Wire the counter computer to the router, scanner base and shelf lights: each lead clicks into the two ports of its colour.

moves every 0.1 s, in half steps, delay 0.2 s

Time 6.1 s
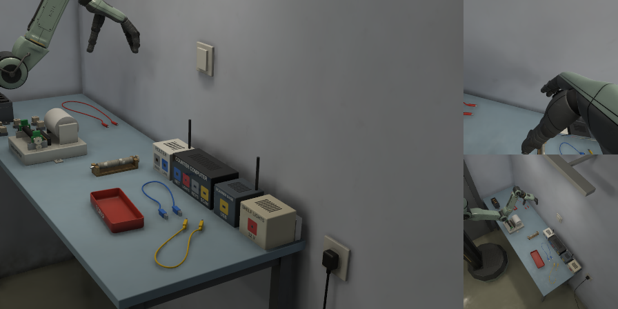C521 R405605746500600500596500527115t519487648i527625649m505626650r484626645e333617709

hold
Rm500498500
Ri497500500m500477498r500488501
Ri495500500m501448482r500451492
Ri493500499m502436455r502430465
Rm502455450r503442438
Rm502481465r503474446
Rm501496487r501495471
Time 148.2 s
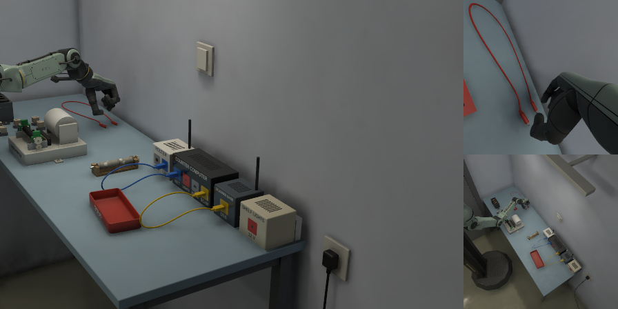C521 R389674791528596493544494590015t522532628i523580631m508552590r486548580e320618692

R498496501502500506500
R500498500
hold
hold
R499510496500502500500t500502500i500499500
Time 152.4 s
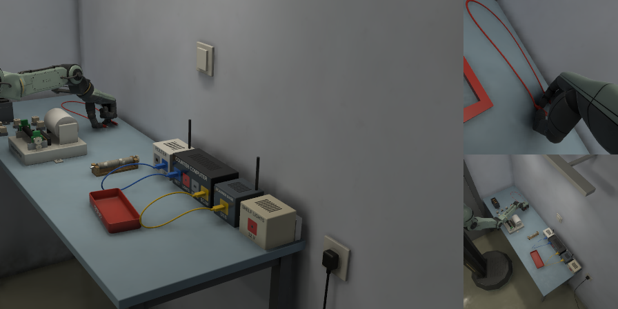C521 R387687788518598497550493586000t522541629i525565631m508553576r486550568e321620689

R499476498t505527483m500501500
R499470498t505527483i506474480m500501499r500501499
R500468500
R500472500
R500480500
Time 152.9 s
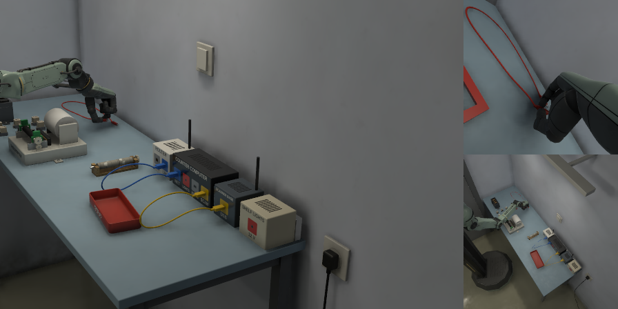C521 R387681788518598497550493586000t521544628i525565631m508554577r486552568e320620689

R500490500
R500496500
hold
hold
hold
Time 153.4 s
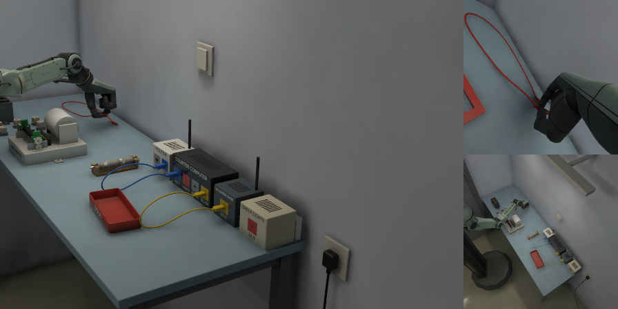C521 R387678788518598497550493586000t521544628i525565631m508554576r486552568e320621688

hold
hold
hold
hold
R497488499
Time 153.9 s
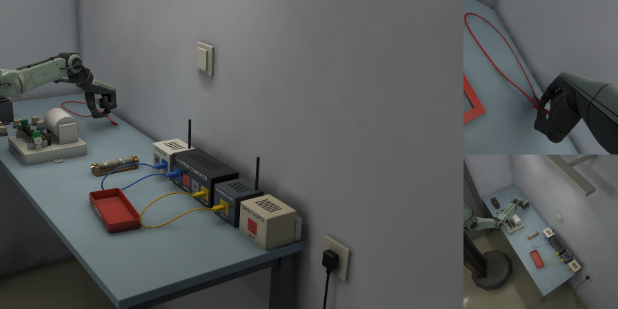C521 R387678788518598497550493586000t520544628i525565631m508554576r486552568e320621688

R497474497
R494460494500498500500
R490450491500496500500t507527484
R485442486500496500500
R481436483500494500500
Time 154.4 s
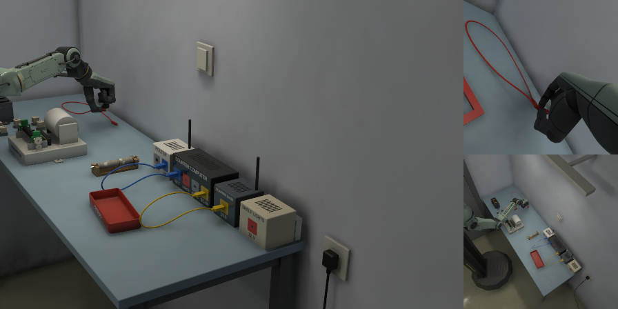C521 R386671787519598498549493587000t520544628i525565631m508554576r486552568e319621688

R479432482498494501500
R477432478499494503500
R474434475499492503500
R474438473498492501500
R474444473498492501500
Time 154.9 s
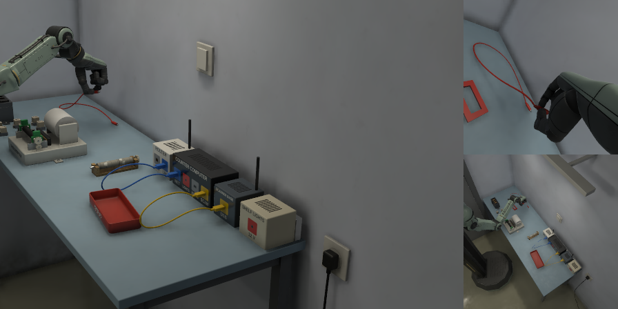C521 R381653782518598499544492589000t520544628i525565631m508554576r486552568e317624684

R476452475498494501500
R482464479498496501500
R486476486498496501500
R491488493
R497496499t508526483
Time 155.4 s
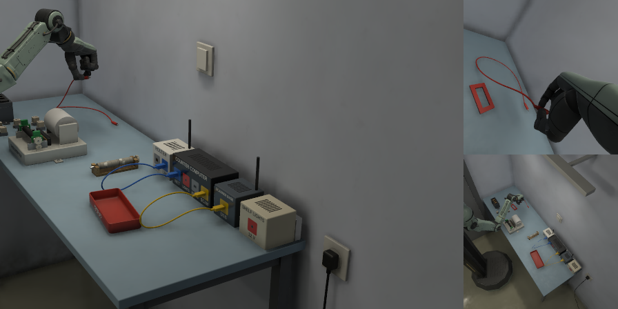C521 R374640775519598500539493592000t520544628i525565631m508554576r486552568e316626682

hold
hold
hold
hold
B500500499
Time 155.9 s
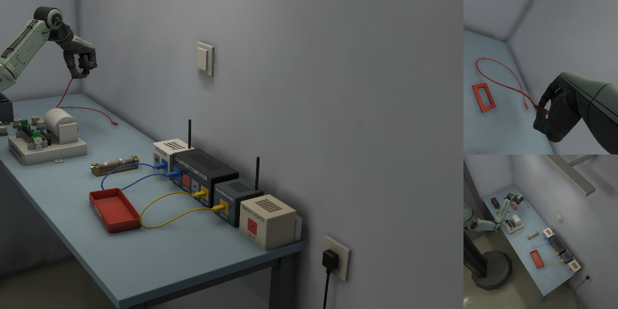C521 R374639775519598499538493592000t522544628i525565631m508554576r486552568e316626682

B500500495
B500500488
B500500480
B500500473
R501500497 B500500467
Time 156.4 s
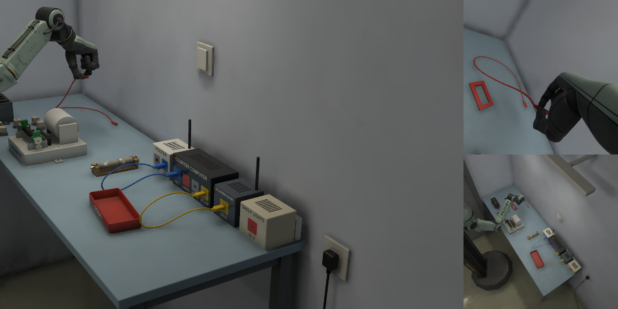C521 R377639772519598499541493591000t522544628i525565631m508554576r486552568e317626681

B500500461
R501498497 B500500455
B500500450
B500500446
R502500499 B500500441
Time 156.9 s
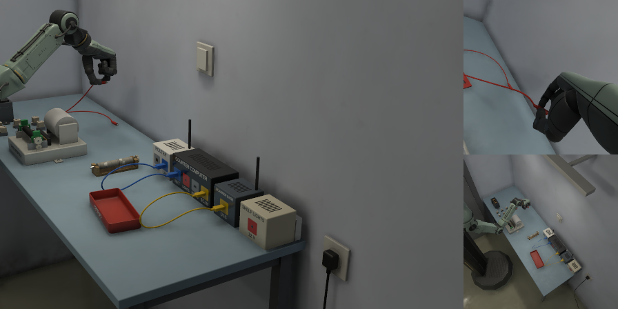C521 R397639754518598496554493584000t522544628i525565631m508554576r486552568e323626674

B500500438
R499500498502500499500 B500500436
R499500498 B500500435
B500500434
B500500434
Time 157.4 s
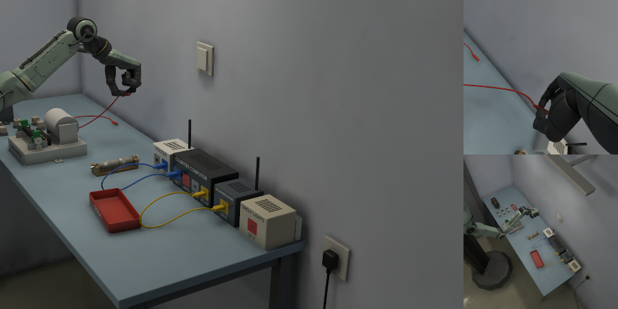C521 R421639721517598493572493569000t522544628i525565631m508554576r486552568e331626660

B500500435
B500500436
B500500439
B500500443
B500500447
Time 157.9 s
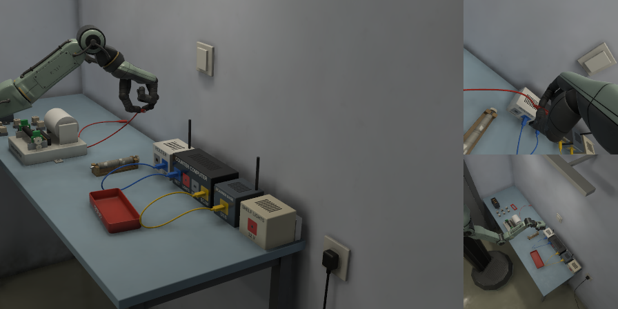C521 R439639679515598489587493549000t522544628i525565631m508554576r486552568e335626643

Ri506474479 B500500451
B500500456
R499500503 B500500463
B500500469
B500500476
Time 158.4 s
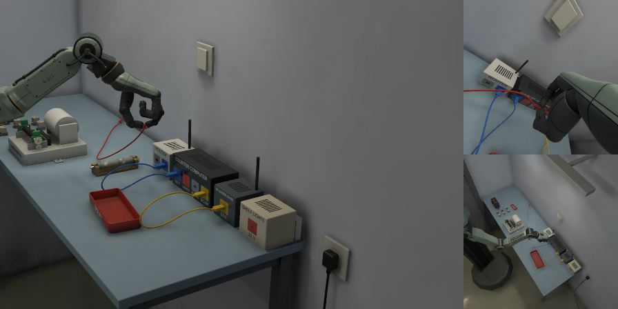C521 R444639646512598486595493532000t522544628i525565631m508554576r486552568e336626629

B500500483
R501498502 B500500490
B501500496
R501500502 B507500500
B516500501
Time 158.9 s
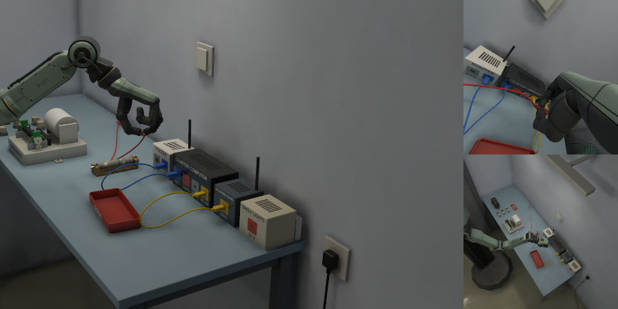C521 R445639633511598485597493525000t523544628i525565631m508554576r486552568e335626624

B527500500
B536500500
B544500500
B550500500
B554500499
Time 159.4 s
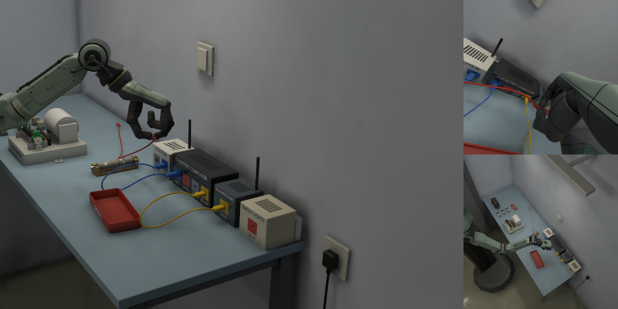C521 R454639624511598485597493525000t523544628i525565631m508554576r486552568e343626616

B557500499
B557500499
B556500499
B554500500
B549500500
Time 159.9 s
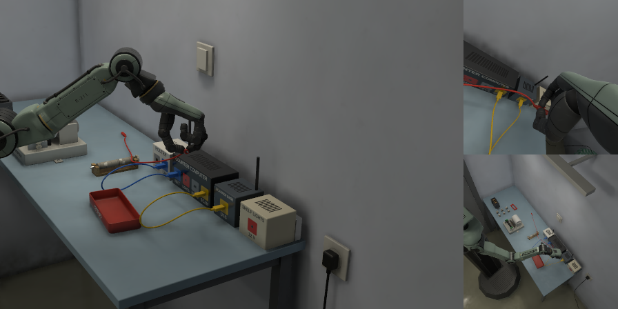C521 R477639602511598485597493525000t523544628i525565631m508554576r486552568e365626595

B542500500
B534500499
B525500499
B515500500
hold
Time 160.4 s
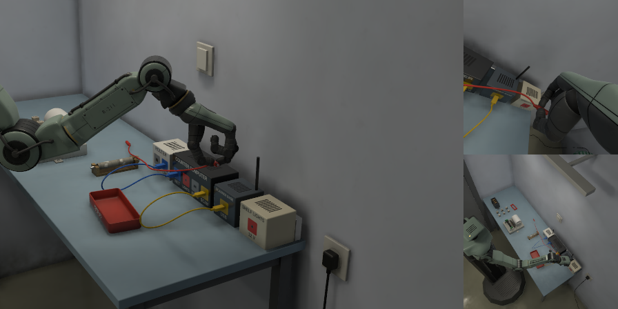C521 R494639585511598485597493524000t523544628i525565631m508554576r486552568e384626577

hold
hold
hold
hold
hold
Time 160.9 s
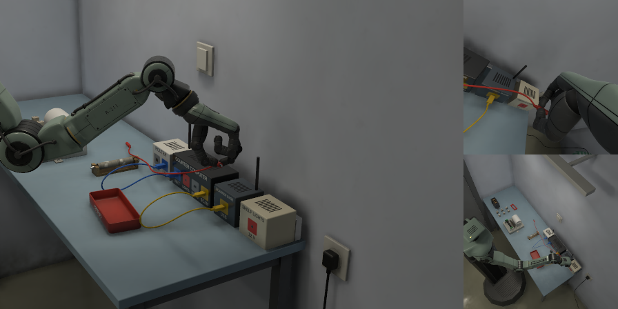C521 R495638585511598485597493524000t523544628i525565631m508554576r486552568e386626575

hold
Rt506526484i507473478
hold
hold
hold
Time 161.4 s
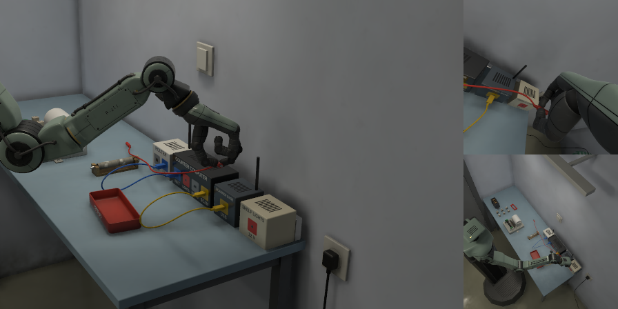C521 R495639584511598485597493524000t523544628i525565631m508554576r486552568e386626575

hold
hold
hold
hold
hold
R497508499499494503500
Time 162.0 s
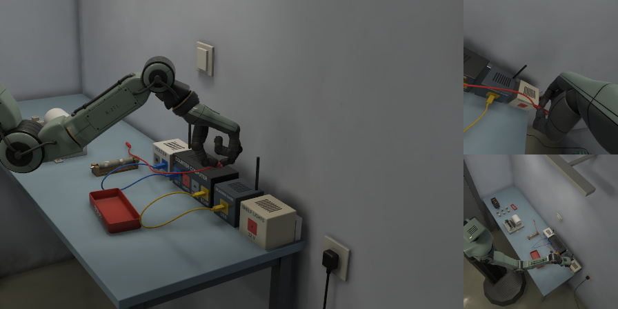C521 R496639584511598485597493524000t523544628i525564631m508554576r486552568e386626575

R495518498498488507500
R494526494497484510500
R493532492497480510500
R491538493498476511500
R488540491498472511500
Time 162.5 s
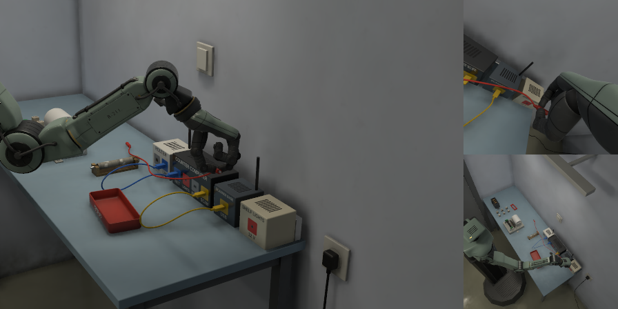C521 R494643583507598484594498534000t523544628i525564631m508554576r486552568e387626574

R488542489500470511500
R484544491500468513500
R484542491501466510500
R483540489503464509500
R481536490506464506500
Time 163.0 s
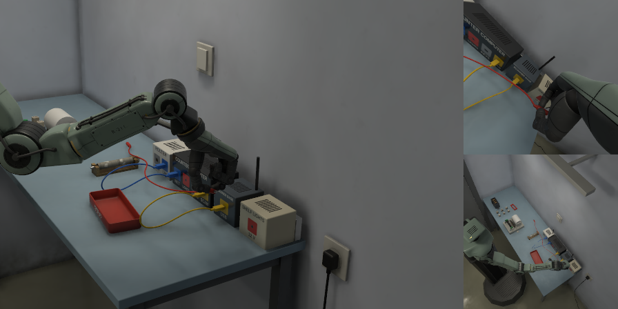C521 R491655581501599484580509559000t523544628i525564631m508554576r486552568e388625570

R482534491508466504500
R482532491510466503500
R482530491511466502500
R482528491513468500500
R485526493514468497500
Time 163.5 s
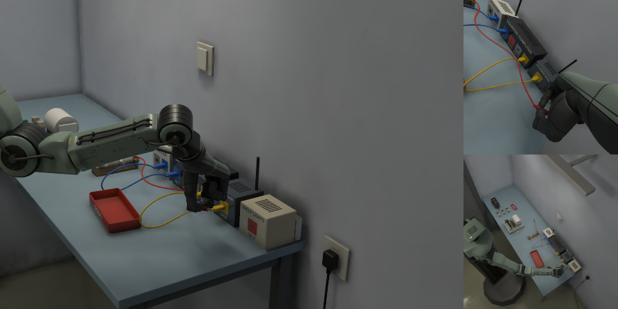C521 R486665579501600491555507583000t523543628i525564631m508554576r486552568e389624565

R489528493513468495500
R497534497513468493500
R508542504509470497500
R519548510504474499500
R524548513502480499500
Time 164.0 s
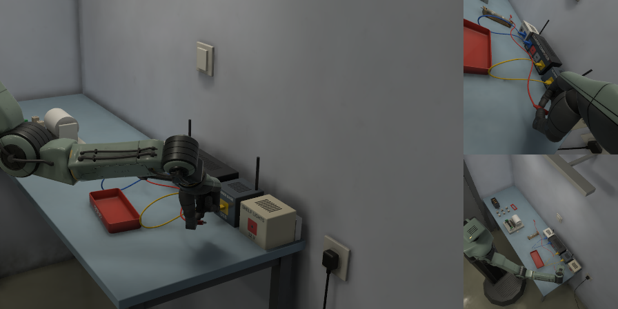C521 R483674578506600504526495596000t523543628i525564631m508554576r486552568e391622560

R524542513502484499500
R519532512499490498500
R516522509499496498500
R512514504
R509506501
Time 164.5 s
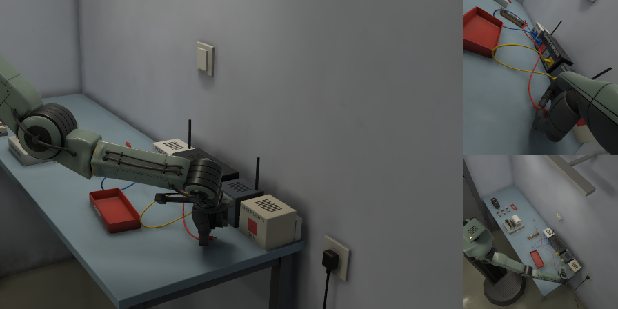C521 R489686582506600506511493599000t523543628i525564631m508554576r486552568e404611560

R504504501500500500500
hold
hold
hold
hold
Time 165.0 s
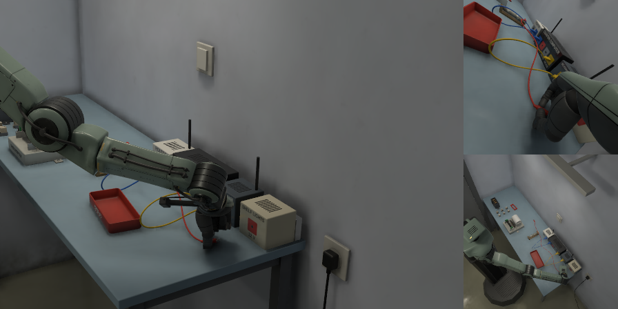C521 R491687582506600507510493599000t523543628i525564631m508554576r486552568e408607559

Rt505525486i507474479
Rt502513494i503486491
Rt500500499i500499500
Rt500499500i500501500
hold
Rt501500500
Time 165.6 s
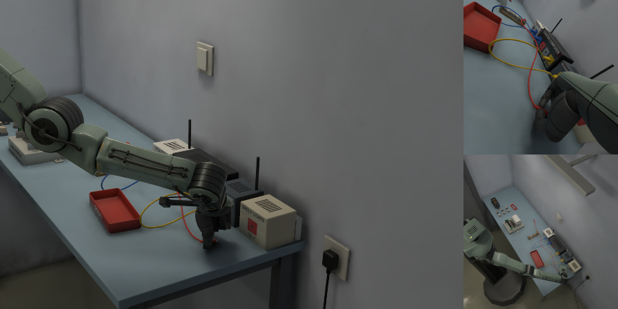C521 R491687582506600507510493599000t523542629i525565632m508554576r486552568e408607559

Rt501499500i500501500
Rt500495499i499506499m500500501r500499501
Rt500491500i499512499m500499506r500498505
Rt499489501i498513499m500500507r500499506
Rt499492501i499509500m500500507r500499507
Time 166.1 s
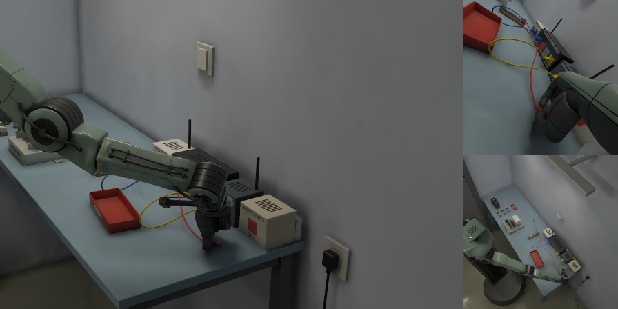C521 R491687582506600507510493599004t523538628i524570631m508554577r486551568e408607559

Rt499497500m500500507r500499506
Rt500501500m500499506r500498505
Rt500502500r500499503
hold
Rr500500501
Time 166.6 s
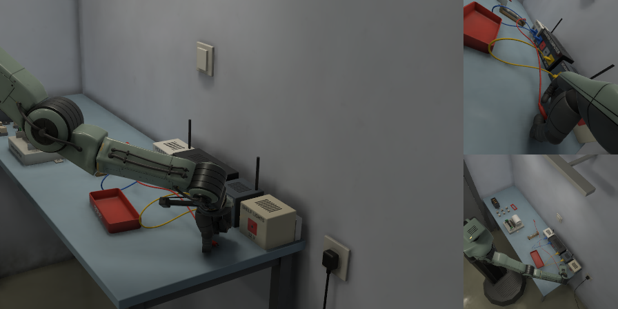C521 R491687582506600507510493599017t522530629i523581631m508553589r486548578e408607559

hold
R500494500
R503488501
R503476501
R503462501
R500452500499502503500
R496444499496506508500
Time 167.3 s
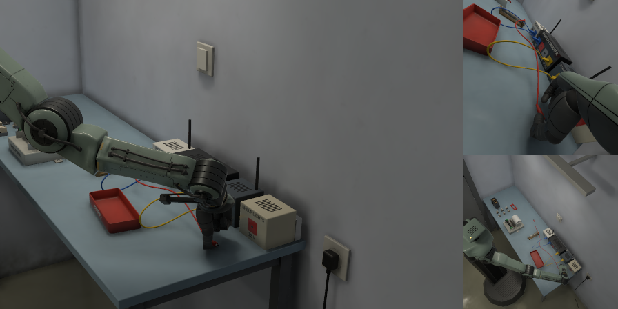C521 R491684582506600507510493599016t522531629i523581631m508553589r486548580e408608560

R494452500494512513500
R494470500491520518500
R496486499489524523500
R496494499487524524500
R497496499486526522500
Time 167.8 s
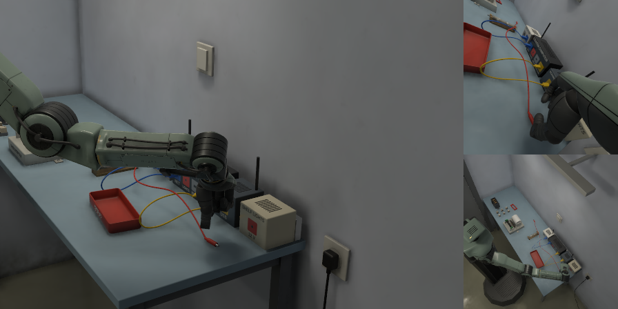C521 R490672582497600502520499598016t522531629i523581631m508553589r486548580e405610561

R496496499486528520500
R496494501488530519500
R498494501487530517500
R500494500484530516500
R501492502486530515500
